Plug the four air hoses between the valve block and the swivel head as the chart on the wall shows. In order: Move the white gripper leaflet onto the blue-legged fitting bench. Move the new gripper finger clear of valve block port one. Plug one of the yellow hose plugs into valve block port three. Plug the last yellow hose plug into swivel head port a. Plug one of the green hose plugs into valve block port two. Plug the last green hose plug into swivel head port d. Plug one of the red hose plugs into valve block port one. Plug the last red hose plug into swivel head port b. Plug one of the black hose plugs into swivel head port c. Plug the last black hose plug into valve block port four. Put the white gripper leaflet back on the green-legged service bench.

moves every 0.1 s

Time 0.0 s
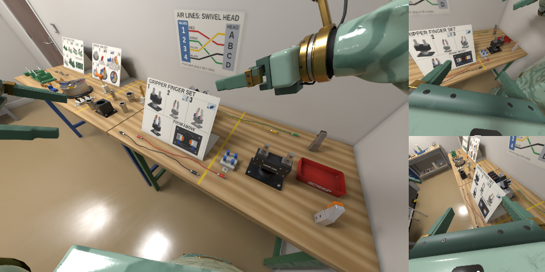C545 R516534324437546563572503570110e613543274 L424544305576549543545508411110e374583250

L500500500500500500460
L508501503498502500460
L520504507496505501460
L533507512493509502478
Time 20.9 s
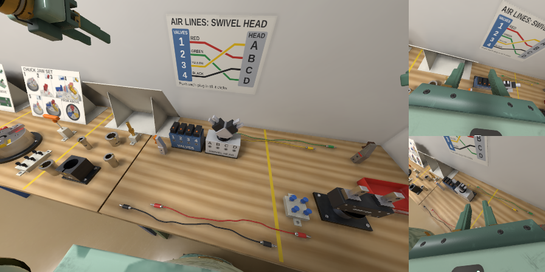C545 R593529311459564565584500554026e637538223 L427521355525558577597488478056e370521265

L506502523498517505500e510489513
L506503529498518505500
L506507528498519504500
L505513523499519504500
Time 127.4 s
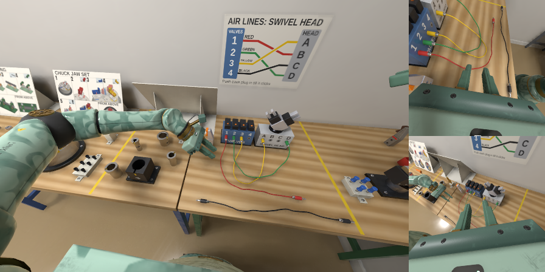C545 R592529312460564565585500552026e636530218 L507612332573567486481500402026e407557305

R508494495500498500500 L500500500500500500500
hold
R501499499
hold
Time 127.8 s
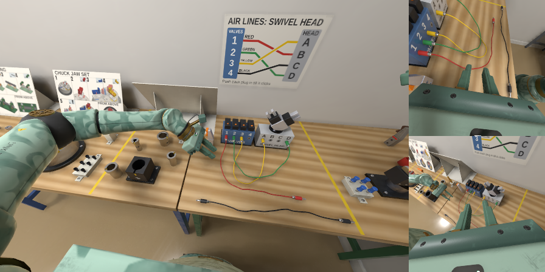C545 R593529311459564565585500553026e636531217 L507612332573567486481500402026e407557304

hold
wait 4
R499500500 L499499500
hold
hold
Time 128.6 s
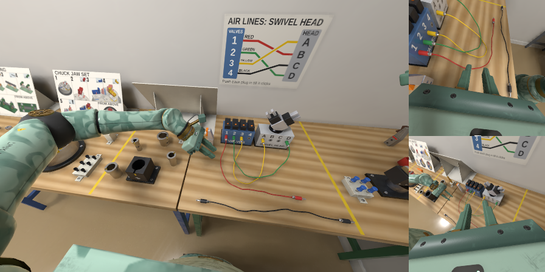C545 R593529312459564565585500553026e636530217 L507612332573567486481500402026e407557304

hold
hold
B499497500
B498493501
B496487501
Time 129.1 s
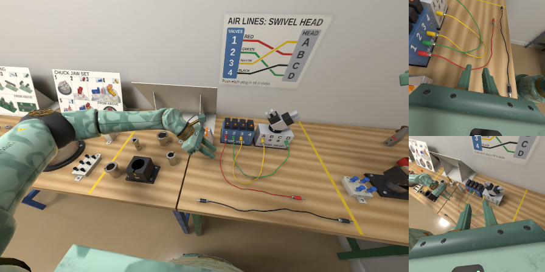C545 R593529311459564565585500553026e637530217 L507612332573567486481500402026e408557304

B494481502
B492476502
B491472503
B490467503
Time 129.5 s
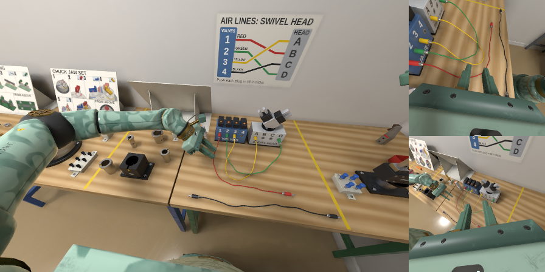C545 R593529312459564565585500553026e638530217 L507612332573567486481500402026e409557303

B489463504
R501500499 B487460504
B486457504
B486455504
